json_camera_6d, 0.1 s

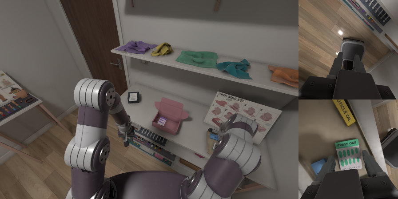R 533 359 812, 19 80 57, -60 55 -58, 74. L -135 261 721, 0 69 72, 100 -1 1, 30. Base. Camera 858, 0 -72 -70
{"right": {"position": [0.533, 0.359, 0.812], "rotation": [0.777, 0.228, -0.586, -0.599, 0.554, -0.579], "gripper": 0.074}, "left": {"position": [-0.135, 0.261, 0.721], "rotation": [-0.014, -0.724, 0.690, 1.000, -0.013, 0.007], "gripper": 0.030}, "base": [0.000, 0.000, 0.000]}

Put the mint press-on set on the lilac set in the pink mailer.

{"right": {"position": [0.533, 0.366, 0.818], "rotation": [0.777, 0.228, -0.586, -0.598, 0.556, -0.577], "gripper": 0.074}, "left": {"position": [-0.135, 0.261, 0.721], "rotation": [-0.014, -0.724, 0.690, 1.000, -0.013, 0.006], "gripper": 0.030}, "base": [0.000, 0.000, 0.000]}
